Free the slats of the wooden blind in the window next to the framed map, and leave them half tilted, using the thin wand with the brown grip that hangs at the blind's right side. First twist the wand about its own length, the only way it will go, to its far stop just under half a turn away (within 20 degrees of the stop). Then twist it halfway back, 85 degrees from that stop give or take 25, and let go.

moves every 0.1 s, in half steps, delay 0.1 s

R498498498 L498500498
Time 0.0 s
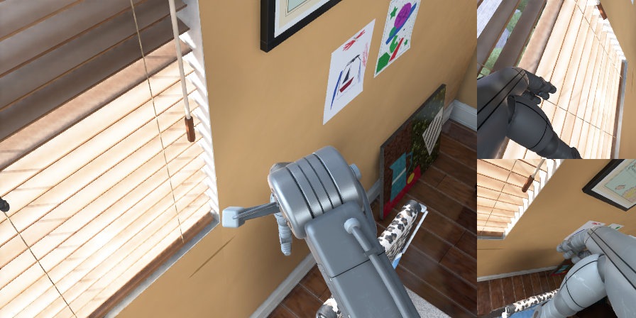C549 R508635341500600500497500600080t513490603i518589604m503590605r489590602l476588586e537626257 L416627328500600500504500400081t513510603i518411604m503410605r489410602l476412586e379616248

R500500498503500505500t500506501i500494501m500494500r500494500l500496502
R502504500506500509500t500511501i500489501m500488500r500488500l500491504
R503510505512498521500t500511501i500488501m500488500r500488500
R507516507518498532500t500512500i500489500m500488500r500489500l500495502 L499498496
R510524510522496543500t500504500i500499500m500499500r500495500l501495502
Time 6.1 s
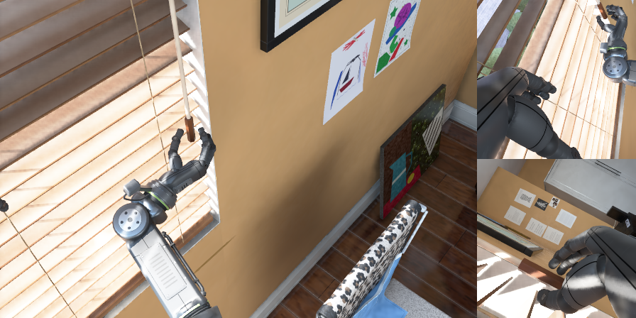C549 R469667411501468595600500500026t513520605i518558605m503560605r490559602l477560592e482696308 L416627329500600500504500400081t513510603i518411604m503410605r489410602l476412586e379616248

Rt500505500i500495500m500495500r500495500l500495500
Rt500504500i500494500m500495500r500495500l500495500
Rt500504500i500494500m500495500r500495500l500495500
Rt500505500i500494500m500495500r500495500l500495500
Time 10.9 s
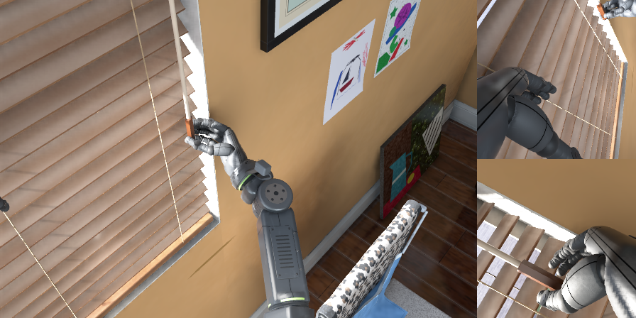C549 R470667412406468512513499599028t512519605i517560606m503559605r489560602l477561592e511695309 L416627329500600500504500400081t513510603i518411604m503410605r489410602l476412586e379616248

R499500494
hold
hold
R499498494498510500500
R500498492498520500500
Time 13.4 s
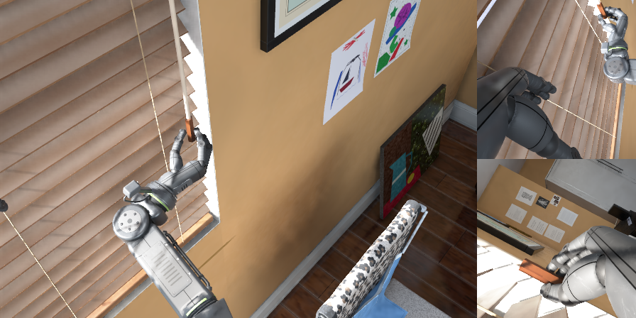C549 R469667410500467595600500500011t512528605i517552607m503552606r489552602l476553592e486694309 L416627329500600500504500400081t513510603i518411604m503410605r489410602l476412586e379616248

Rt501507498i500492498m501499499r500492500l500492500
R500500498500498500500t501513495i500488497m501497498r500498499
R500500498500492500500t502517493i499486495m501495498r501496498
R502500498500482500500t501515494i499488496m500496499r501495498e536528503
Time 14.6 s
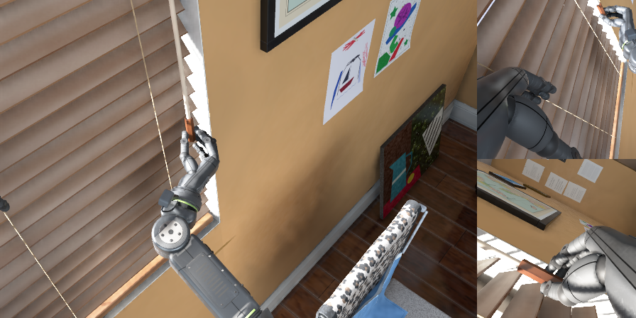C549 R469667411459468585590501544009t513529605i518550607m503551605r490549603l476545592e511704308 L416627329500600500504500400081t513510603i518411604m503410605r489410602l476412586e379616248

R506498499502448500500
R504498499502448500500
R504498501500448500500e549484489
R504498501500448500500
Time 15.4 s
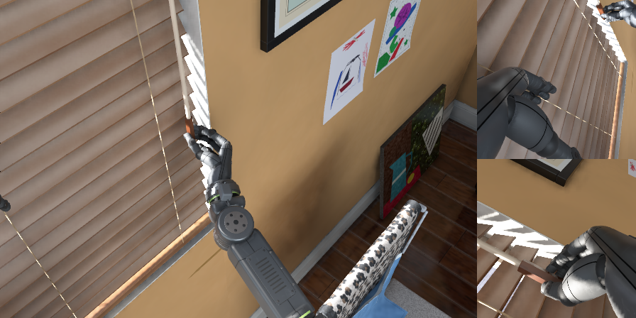C549 R470667411419467548551500586009t513529604i517551607m503551605r489549603l476545592e525701305 L416627329500600500504500400081t513510603i518411604m503410605r489410602l476412586e379616248

R502498502500448498500
R502498502498450500500e435490520
R500500502498456500500
R498502500498466500500
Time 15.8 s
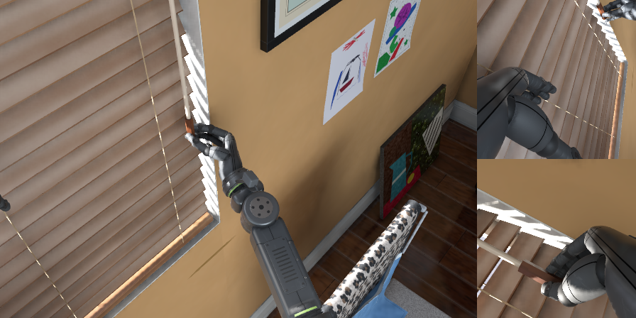C549 R470667412408467523525500597009t512529604i517550607m503551605r489549602l476545592e517699308 L416627329500600500504500400081t513510603i518411604m503410605r489410602l476412586e379616247

R497502495500478500500
hold
hold
hold
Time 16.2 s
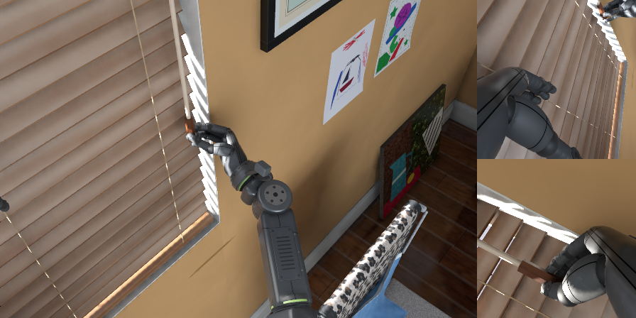C549 R470667412406467512512500599009t513529604i517550607m503551605r489549602l476545592e512695309 L416627329500600500504500400081t513510603i518411604m503410605r489410602l476412586e379616248

hold
R497498493500510498500
R498498491498520498500
R498498489498532498500
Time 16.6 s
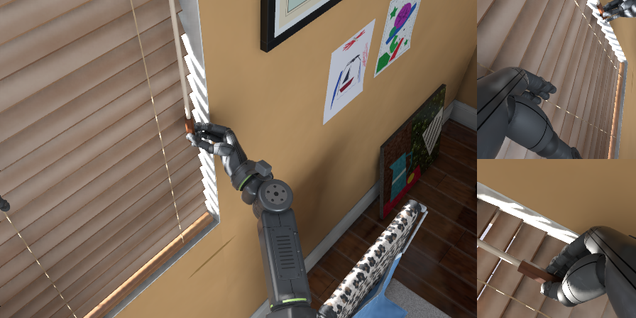C549 R470667412406467514514500599009t513529604i517550607m503551605r489549602l476545592e514697309 L416627329500600500504500400081t513510603i518411604m503410605r489410602l476412586e379616248

R496498489500542500500
R494496487502548500500
R491496486502550500500
R493496486502550500500
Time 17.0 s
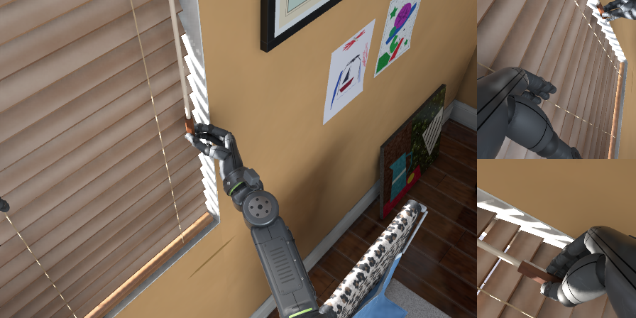C549 R470667411412468535537500593009t512528604i517550607m503551605r489549602l476545592e524699306 L416627328500600500504500400081t513510603i518411604m503410605r489410602l476412586e379616248

R493498486502550500500
R492498488500552500500
R492498488498552498500
R492498488498552498500
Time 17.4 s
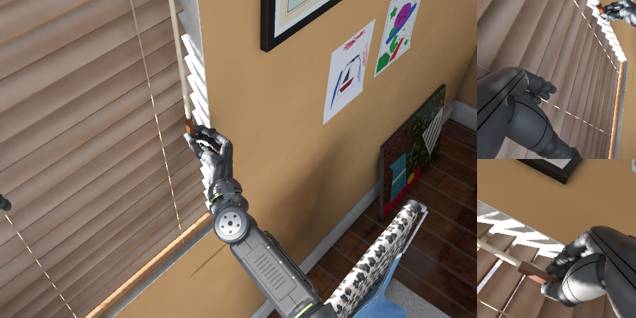C549 R470667411425467558561500579009t512529604i517550607m503551605r489549602l476545592e527690305 L416627329500600500504500400081t513510603i518411604m503410605r489410602l476412586e379616248

R492498490498552498500
R490498490500552500500
R490498490500552500500e433520519
R489498492500552500500e421536519
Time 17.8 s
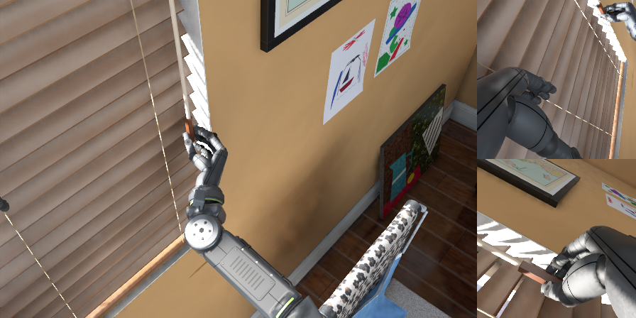C549 R470667411444468577581500559009t512529604i517550607m503551605r489549602l476545592e520689308 L416627329500600500504500400081t513510603i518411604m503410605r489410602l476412586e379616248

R489498492500554500500e411540515
R489498492500554500500e400538513
R491498494500554500500e388528510
R491498494500552500500
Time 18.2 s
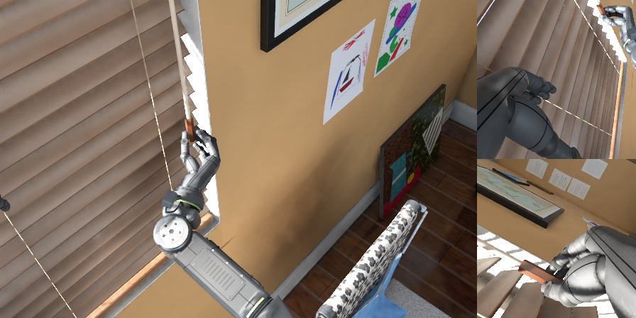C549 R469667410469467589594499533009t512529604i517550607m503551605r489549602l476545592e507695310 L416627329500600500504500400081t513510603i518411604m503410605r489410602l476412586e379616248

R491500494500552502500
R491500494500544500500
R493498495500534500500
R495498495498520500500
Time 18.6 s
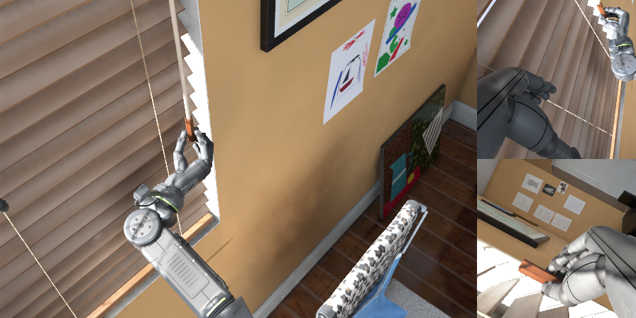C549 R469667410494467594600500507009t512529604i517550607m503551605r489549602l476545592e490694310 L416627328500600500504500400081t513510603i518411604m503410605r489410602l476412586e379616248

R497498495498512502500t501512497i500491497m500498499r501497499
Rt500504499i500497499m500499500r500499500
Rt500499500i500501500m500501500r500501500
Rt500499500m500501500r500501500l500502500
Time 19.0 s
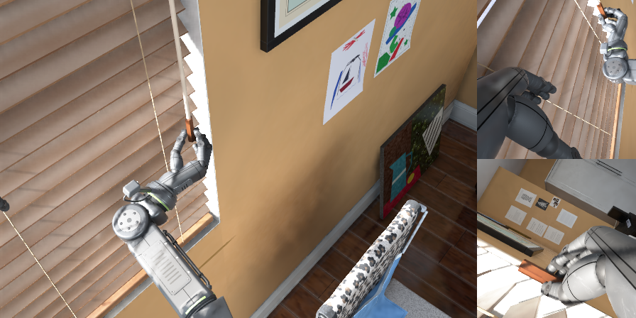C549 R469667410501468595600500499010t512528605i517551607m503551606r489550603l476545592e485692309 L416627329500600500504500400081t513510603i518411604m503410605r489410602l476412586e379616248

Rt500498500i500502500m500502500r500502500l500503500
Rt500498500i500502500m500502500r500502500l500504500
Rt500494500i499506499m500505500r500506500l500507500
Rt500492500i500509499m500508500r501509499l500511500
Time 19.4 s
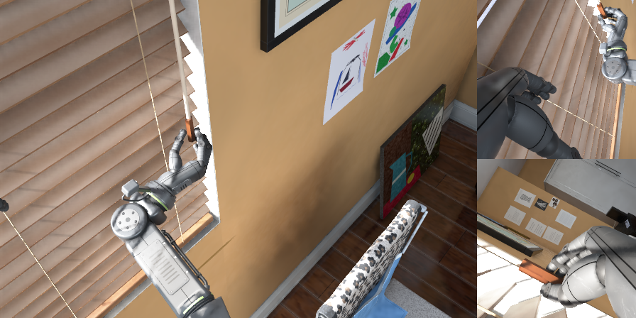C549 R468667410501468595600500499015t512526605i517554607m503554606r489552603l477548592e485692309 L416627329500600500504500400081t513510603i518411604m503410605r489410602l476412586e379616248

Rt500494500i500506499m500506500
Rm500502499r500504500l500508500
Ri501499500r500501500l500505500
R507500497
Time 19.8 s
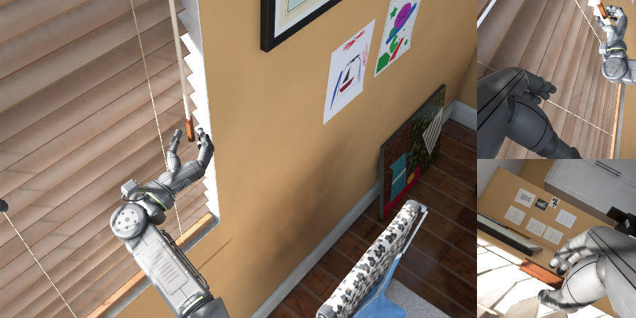C549 R468667410501468595600500499028t512519605i517561606m503560605r489561602l476559592e485692309 L416627329500600500504500400081t513510603i518411604m503410605r489410602l476412586e379616248

R509500498i500499500
hold
hold
hold
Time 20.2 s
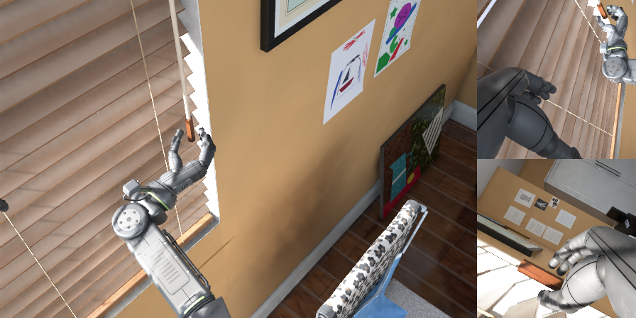C549 R469667411501468595600500499028t512519605i517560606m503559605r489560602l476561592e486692309 L416627329500600500504500400081t513510603i518411604m503410605r489410602l476412586e379616248

hold
R502502490500496500500t500496500i500504500m500504501r500503500l500504500
R505504483500490500500t500498500i500502500m500502501r500502500l500502500
R513506468500480500500t500493500i500507499m500507500r500507500l501507500e585552505
R522508453500472500500t500499500i500501500m500501500r500501500l501501500e608570499
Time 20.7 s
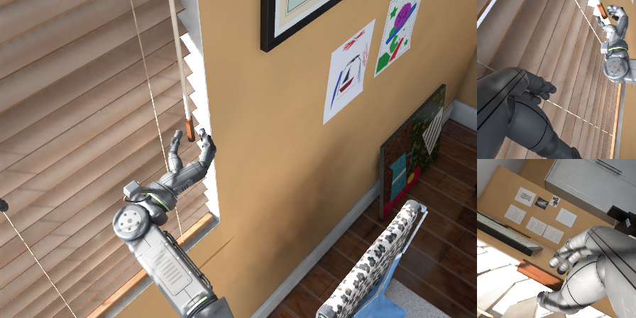C549 R469667409498468595600500502032t512517605i517562606m503562606r489562602l476564592e492695310 L416627329500600500504500400081t513510603i518411604m503410605r489410602l476412586e379616248

R534508433502468500500t501494500i500506500m500506500r500506500l500505500e625590484
R545510417502464500500t501498500i500501500m500502500r500501500l500501500e628600470
R554510403502464498500t500493500i500506500m500507500r500507500l500507500e621610455
R559508400504466499500t500498500i500501500m500501500r500501500l500502500e605610441
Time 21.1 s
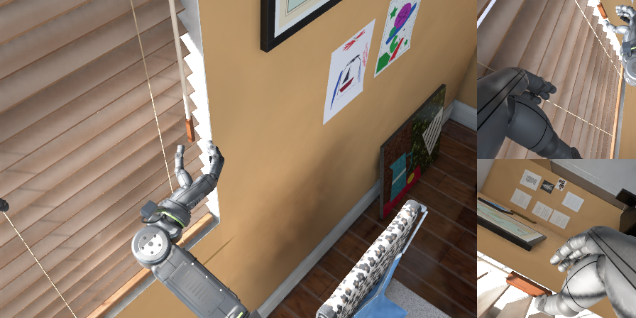C549 R473670400481469593598501520042t513512605i517567606m503567605r489567602l477569592e512711306 L416627329500600500504500400081t513510603i518411604m503410605r489410602l476412586e379616248

R557504407504472499500t500494500i500506500m500506500r500506500l500506499e583596441
R550502422504478499500t500490500i500510500m500510500r500510500l500508498e560576447
R535500448t500488500i500512500m500512500r500512500l500509497
Rl500506498
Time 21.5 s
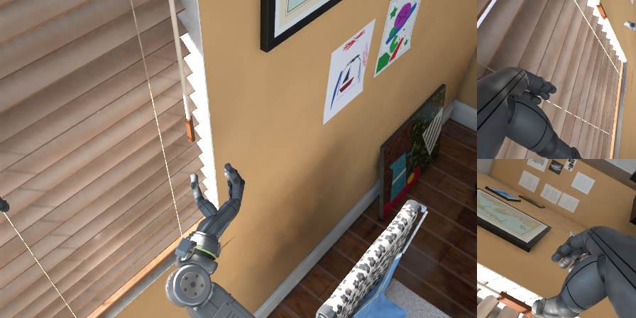C549 R482671386467469589594500535060t513503605i517576606m503576606r489576602l477578591e524724298 L416627328500600500504500400081t513510603i518411604m503410605r489410602l476412586e379616248

R506500489502498500500l500503499
hold
hold
R498498498
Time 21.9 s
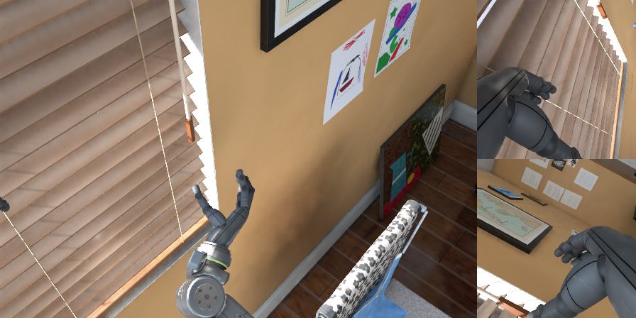C549 R483671384465468588593500537072t512497605i517581606m503581606r489582602l477582589e525725297 L416627329500600500504500400081t513510603i518411604m503410605r489410602l476412586e379616248

hold
hold
hold
hold
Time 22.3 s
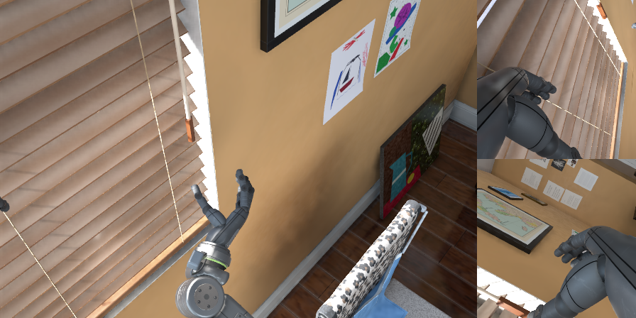C549 R483671384465468588593500537072t512497605i517581606m503581606r489582602l477582589e525725297 L416627328500600500504500400081t513510603i518411604m503410605r489410602l476412586e379616248

hold
hold
R501498496
hold
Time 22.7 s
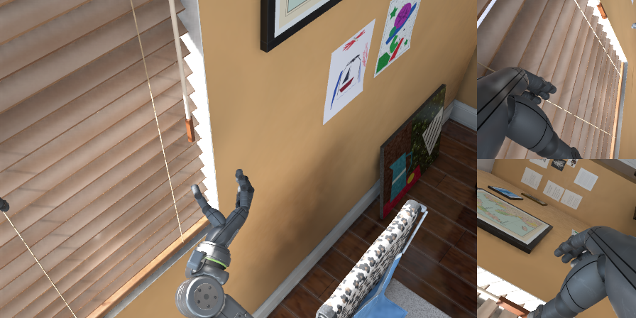C549 R483671384465468588593500537072t512497605i517581606m503581606r489582602l477582589e525725297 L416627329500600500504500400081t513510603i518411604m503410605r489410602l476412586e379616248

hold
hold
hold
hold
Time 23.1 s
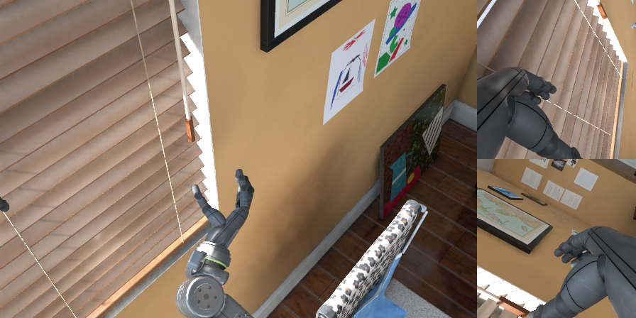C549 R483671384465468588593500537072t512497605i517581606m503581606r489582602l477582589e525725297 L416627329500600500504500400081t513510603i518411604m503410605r489410602l476412586e379616248

done
